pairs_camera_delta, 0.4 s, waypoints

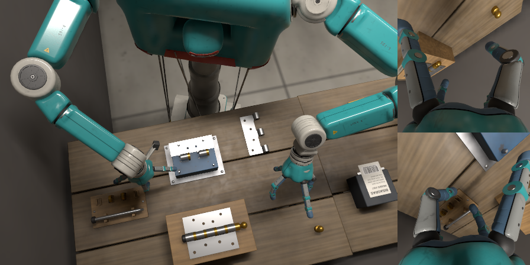R -171 141 975, 4 32 95, 21 92 -32, 36, tips 0 -25 123, 96 0 109, 0 24 123, -96 0 109. L 269 175 877, -3 82 57, 96 -14 24, 99, tips 0 56 123, 94 0 110, 0 -56 123, -94 0 110. Base. Camera 1943, 0 -32 -95

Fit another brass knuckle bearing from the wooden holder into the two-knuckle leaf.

R: position x=-80 y=+47 z=-6 rotation rx=-0.6 ry=-2.1 rz=+0.7 grip=+1 thumb thumb_x=+0 thumb_y=+0 thumb_z=+0 index index_x=+0 index_y=+0 index_z=+0 middle middle_x=+0 middle_y=+0 middle_z=+0 ring ring_x=+1 ring_y=+0 ring_z=+0 | L: position x=+0 y=+0 z=+0 rotation rx=+0.2 ry=-0.1 rz=+0.1 grip=-1 thumb thumb_x=+0 thumb_y=+0 thumb_z=+0 index index_x=+3 index_y=+0 index_z=-3 middle middle_x=+0 middle_y=-1 middle_z=+0 ring ring_x=-3 ring_y=+0 ring_z=-3 | base forward=+0 left=+0 turn_left=+0.0
